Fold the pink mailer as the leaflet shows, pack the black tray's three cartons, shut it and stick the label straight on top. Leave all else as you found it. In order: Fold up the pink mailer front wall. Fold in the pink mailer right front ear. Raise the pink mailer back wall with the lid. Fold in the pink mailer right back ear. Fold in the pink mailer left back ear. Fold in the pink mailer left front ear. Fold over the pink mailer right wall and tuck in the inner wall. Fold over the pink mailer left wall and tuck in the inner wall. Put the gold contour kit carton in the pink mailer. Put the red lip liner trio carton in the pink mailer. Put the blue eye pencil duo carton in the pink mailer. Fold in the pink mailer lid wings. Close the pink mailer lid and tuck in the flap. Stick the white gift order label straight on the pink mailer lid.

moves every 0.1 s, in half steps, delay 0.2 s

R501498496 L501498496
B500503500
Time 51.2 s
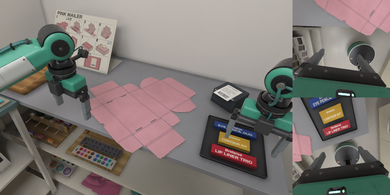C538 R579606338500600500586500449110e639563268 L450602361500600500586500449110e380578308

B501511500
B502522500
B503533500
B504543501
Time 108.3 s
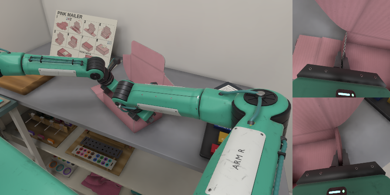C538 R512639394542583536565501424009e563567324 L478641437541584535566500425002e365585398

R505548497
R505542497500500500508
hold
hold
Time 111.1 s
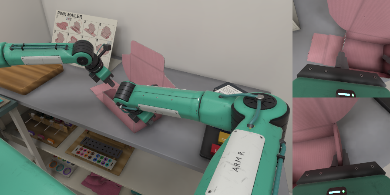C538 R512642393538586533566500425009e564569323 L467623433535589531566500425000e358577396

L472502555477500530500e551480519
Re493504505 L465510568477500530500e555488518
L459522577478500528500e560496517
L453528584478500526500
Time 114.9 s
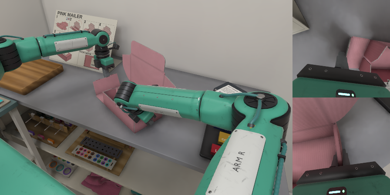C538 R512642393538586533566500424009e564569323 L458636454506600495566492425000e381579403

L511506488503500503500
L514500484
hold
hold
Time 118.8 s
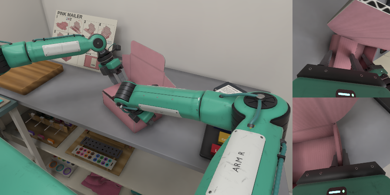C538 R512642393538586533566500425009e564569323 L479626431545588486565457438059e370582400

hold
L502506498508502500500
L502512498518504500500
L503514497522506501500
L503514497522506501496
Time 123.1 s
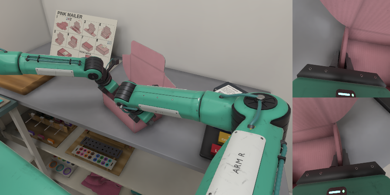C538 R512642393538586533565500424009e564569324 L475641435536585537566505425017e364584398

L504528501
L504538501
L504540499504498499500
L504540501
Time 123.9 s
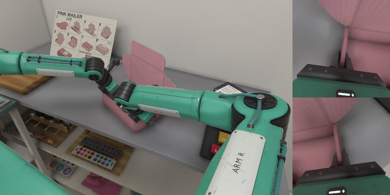C538 R512642393538586533565500424009e564569324 L475641435535585538565506424017e365584398

L502488502497496485500
L489450496501496488500
L477414483502502492506e460466487
L476420480503524497500
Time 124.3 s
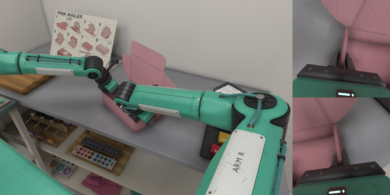C538 R512642393538586533566500424009e564569323 L474638435539585535566500425024e362584397

L486446489500546500500
L493466496497558503500
L494468499497560503500
L494470499497558503500
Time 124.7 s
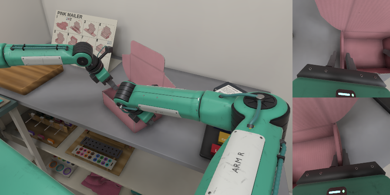C538 R512642393538586533566500425009e564569323 L470624432548585520539500408030e355578394

L493470503497558503500
L496474511497560503500
L498478520499560504500e535494516
L499480524499560504500
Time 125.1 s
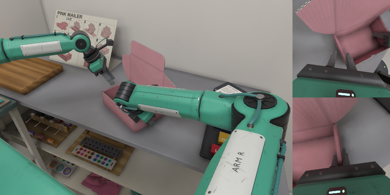C538 R512642393538586534566500425009e564569323 L468619433550586500503499400030e356578395

L500480531498554502540
L510476557497530493540
L525472585495498485535
L544474591495476476500
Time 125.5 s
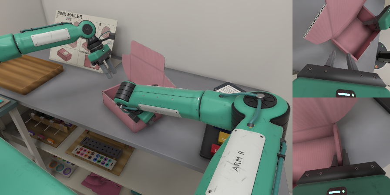C538 R512642393538586533566500425009e564569324 L469614441548586481468498405058e366577399

L561478570496466472500e539510510
L572484517497466469500e508516502
L574490471498470471500e485522495
L546498459498482481500e481520494
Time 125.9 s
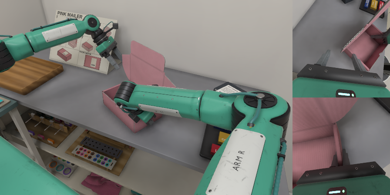C538 R512642393538586533566500425009e564569324 L482609453568573490488498401072e373579401

L516498471500492492460e483506494
L500498473500498498460
L497500467500500498460
L500502471500500500470
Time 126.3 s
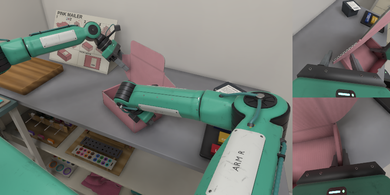C538 R512642393538586533565500424009e564569323 L485609448573569495494498400038e368581400

L497502485500500500526
L476498478502500498500
L455496460
L457494444501500504500
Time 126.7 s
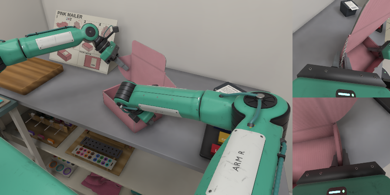C538 R512642393538586534566500425009e564569324 L483609443573568494494498400032e364582398

L479494434499500514500
L521494439499502522500e520468510
R508518500 L556492451500502527500
L580494468500504527500
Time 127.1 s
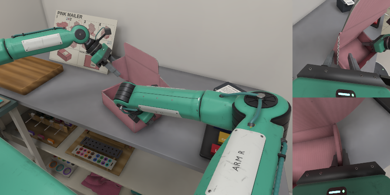C538 R512642393538585536566502425009e565569323 L478608431567574496495499400046e358578396

L583498483499504522500
L563500501499502516500
L540502506500502508500
L527504510499504504500
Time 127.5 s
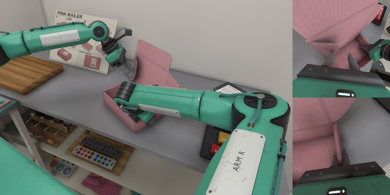C538 R512642393538586533565501424009e564569323 L493607428555584495494498400045e375573402

L522504511499504504500
L519502506
L505500497500500500500
L467496483497498495500
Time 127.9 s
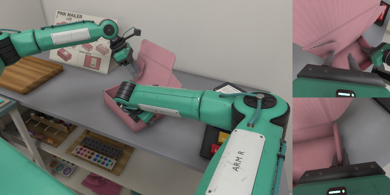C538 R512642393539586532564500423009e564569324 L497608430552585493492497400045e382573403

L429492470494496490500e420508483
L405492474489496494500e405508476
L403494485486498497500e415506476
L438498495
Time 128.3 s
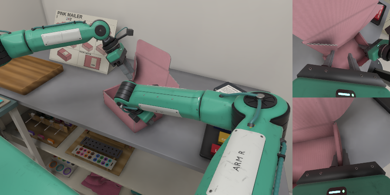C538 R512642393539586533565500424009e564569324 L485607425555583492494494400045e368574400

hold
hold
hold
hold
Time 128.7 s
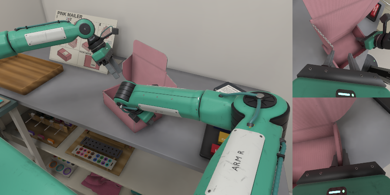C538 R512642393538586533565500424009e564569324 L477607425556582488494490401045e361574397

R506502501508500491515 L484506507485482505460
R502482498 L470512514467464511460
R490446488506498493500 L461514518460454514461
R476412477503498497500 L464512515461454512500
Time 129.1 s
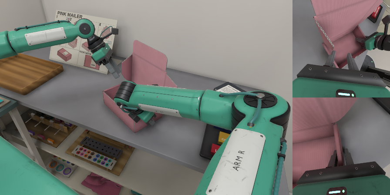C538 R512641393540585534565500424024e563568324 L474608426554583486507478403018e360575397

R476398470494500507500 L465514513461454512500
R490410471486502517540 L470518516461456512500e496500499
R534442475487514522540 L481522522461456512500e505498503
R578476478494526519521 L490526527463456512500
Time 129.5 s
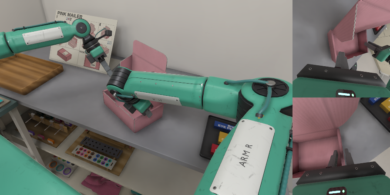C538 R508622389536588531566500425045e565558321 L467612430552583479540455420000e358575396

R601492477497532516500 L498528528462454514500
R602492475497534514500 L501526525465458513500
R602494475497534514500 L499516514476474507500
R601498477497534514500 L497506505491490502500
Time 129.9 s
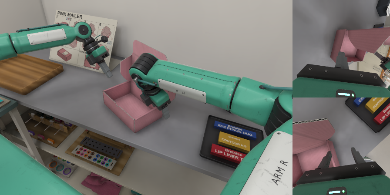C538 R526619384530593521548504413066e578559310 L466617436552581473566442452000e361576397

R603502479497532514500 L500498498
R600506483499532514500
R602508483499534514500
R602508483497534514500
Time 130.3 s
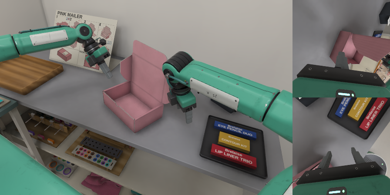C538 R547619380524596513526507404066e588562298 L465618437553580472568440458000e361576397

R602508483497532514500
R600510483497532514500
R602508483499532514500
R602508483499534512500
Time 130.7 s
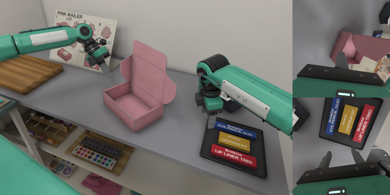C538 R569622377516599506502506400066e595566288 L466618437553580472568440457000e361576397

R600512481497534514500
R595520475497534514500
R583536465497534514500
R564548459499532512500
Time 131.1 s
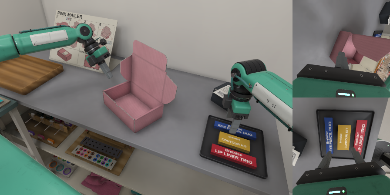C538 R589624374506600501477503403066e598569280 L466618437553580472568440457000e361576397

R537536469500520508500
hold
hold
hold
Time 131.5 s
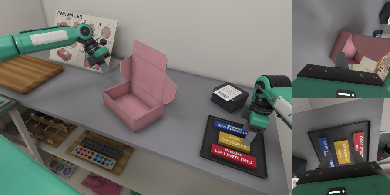C538 R599632368500600500462500407066e601573275 L466618437553580472568441457000e361576397

R498498498
hold
L501496496
R499496496
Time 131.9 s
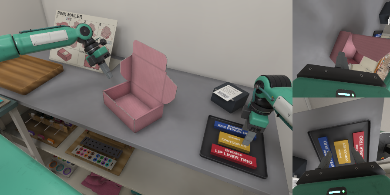C538 R598631368500600500462500407066e601573275 L466618437553580472568441457000e361576397

hold
hold
hold
R492516498500502500500 L498498498
R484532499
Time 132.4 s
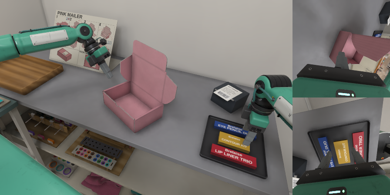C538 R598631368500600500462501407066e601573274 L466618437553580472568441457000e361576397

R486534499e497508512
R494526499
R500524498
R500526498
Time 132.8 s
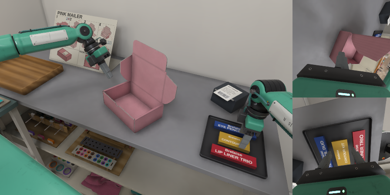C538 R596637368500600500462500408066e601575275 L466618437553580472568441457000e361576397

R500522498
R498514498
R498506498
hold
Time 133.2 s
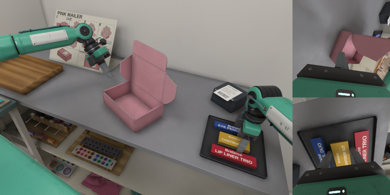C538 R596642368500600500462500408066e600577275 L466618437553580472568441457000e361576397

R498498498500500500493
hold
hold
R500498500500500500493
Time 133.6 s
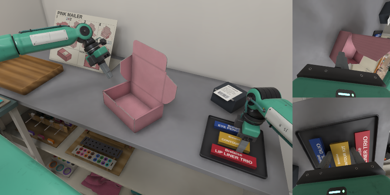C538 R596642368500600500462500408059e600577275 L466618437553580472568441457000e361576397

hold
R498498498500500500493
hold
hold
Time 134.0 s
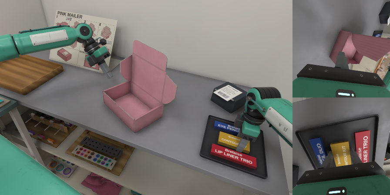C538 R596642368500600500462500408054e600577275 L466618437553580472568441457000e361576397

hold
hold
R490456500
R475416501
R453400502
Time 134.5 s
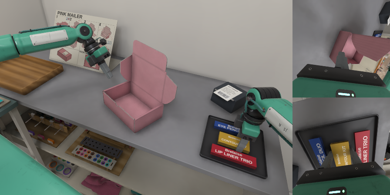C538 R596640368500600500462500408054e600576275 L466618437553580472568441457000e361576397

R432416502
R417430505500504500500
R409446505500508500500
R401466503500514500500
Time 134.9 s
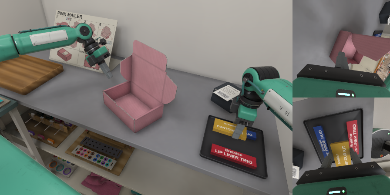C538 R583622369501600501461501408054e600569277 L466618437553580472568441457000e361576397

R393480504500520502500
R390492505500524502500e477488548
R390496505500526500500
R390498505500526500500
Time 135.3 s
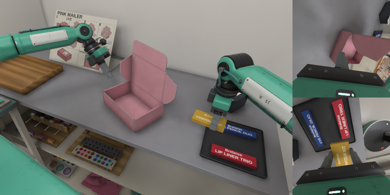C538 R561617370500600500449500414054e596566284 L466618437553580472568441457000e361576397

R391498503500526500500
R390498505500528500500
R394498508500526500500
R397498521502522502500
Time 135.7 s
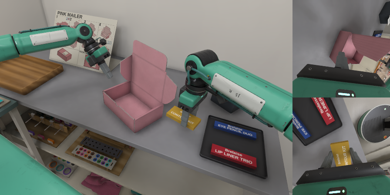C538 R538617372501600500433500426054e590564295 L466618437553580472568441457000e361576397

R402498536502516502500
R412500557500510500500e432494578
R423500571
R429500581
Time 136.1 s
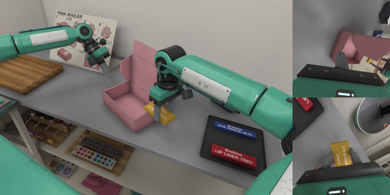C538 R518617380500600499424500434054e579563310 L466618437553580472568441457000e361576397

R431500581
R434504580
R437512576
R448540562
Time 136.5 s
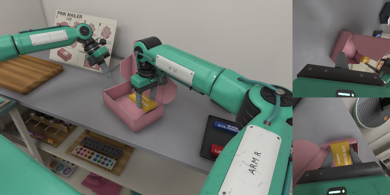C538 R503618397500600499424500435054e561564325 L466618437553580472568440457000e361576397

R464572543
R483596523
R496598507
R502576498
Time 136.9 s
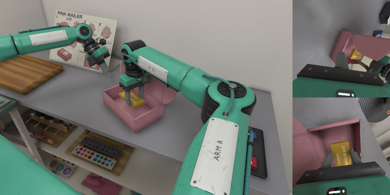C538 R494631407501600499424500435054e549571332 L465618437553580472568440457000e361576397

R502542498502500500500
R500516498
R501504496
hold
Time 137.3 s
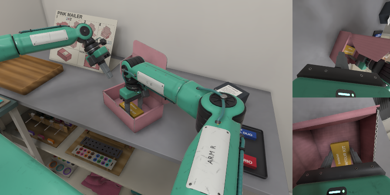C538 R494643408500600500424500435054e548577333 L466618437553580472568440457000e361576397

hold
hold
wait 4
R503498497500500500515
hold
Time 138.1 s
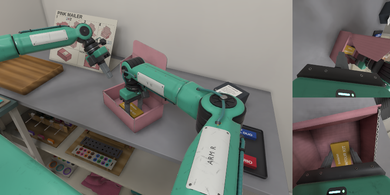C538 R494643408500600500424500435054e548577332 L465618437553580472568440457000e361576397

hold
hold
R500480498
R500448498
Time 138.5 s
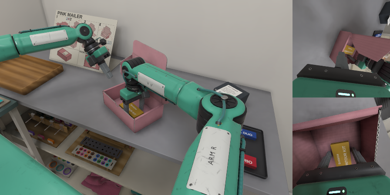C538 R495643408500600500424500435069e549577332 L466618437553580472568440457000e361576397

R500422498
R500414498
R510422480500500500493
R529434451
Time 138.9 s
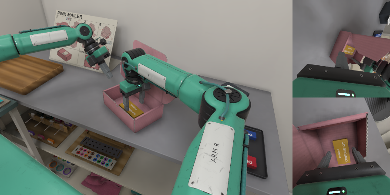C538 R495629408500600500424500435069e549570332 L466618437553580472568440457000e361576397

R548452428500500500493
R561472417
R566490414500500500495
R568498414
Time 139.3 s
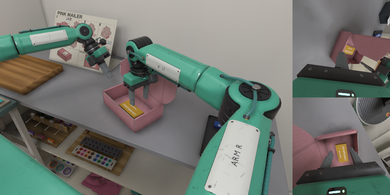C538 R503619395500600500424501435056e563564324 L466618437553580472568440457000e361576397

R569500417
R573500419498498502500
R581502429498494502500
R590504444498488500500e558502429
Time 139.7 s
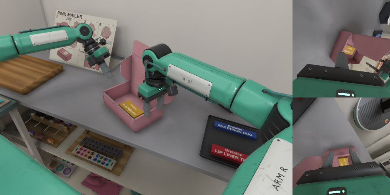C538 R517619379500600501425501434051e579564309 L465618437553580472568440457000e361576397

R597506457498484500500
R601506467498480500500
R602506471498480500500
R604506471500480500500
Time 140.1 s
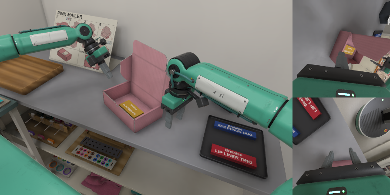C538 R537620370500600500432500426051e591565294 L466618437553580472568440457000e361576397

R604506471500480500500
R602506471500480500500
R602506473500480500500
R600506472500480500500e519500449
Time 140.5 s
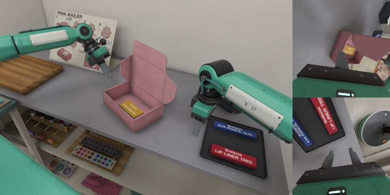C538 R558622364500600500444500417051e598568280 L466618437553580472568440457000e361576397

R600508470500480500500e517500450
R599510468500480500500
R592526462500484500500
R577542455500490498500
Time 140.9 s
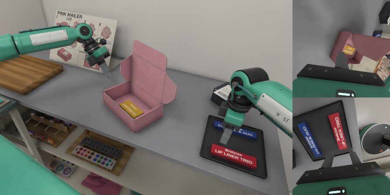C538 R580624358500600500457500410051e603569268 L466618437553580472568440457000e361576397

R554542460500494498500
R523524476
R504504493
hold
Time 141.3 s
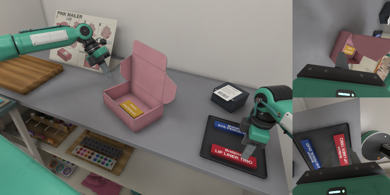C538 R591631351500600500462500408051e605572259 L466618437553580472568441457000e361576397

hold
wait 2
R498498500
hold
hold
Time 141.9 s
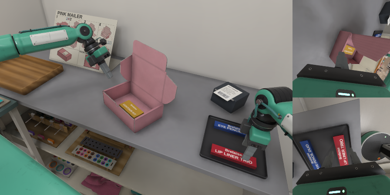C538 R591631351500600500461500408051e605572259 L466618437553580472568441457000e361576397

hold
R494514501
R491532504
R493546505
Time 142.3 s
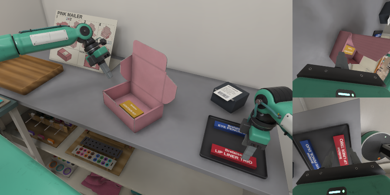C538 R591632352500600500461500408051e605573260 L466618437553580472568441457000e361576397

R498546502
R498534498
R498518498
R498506498
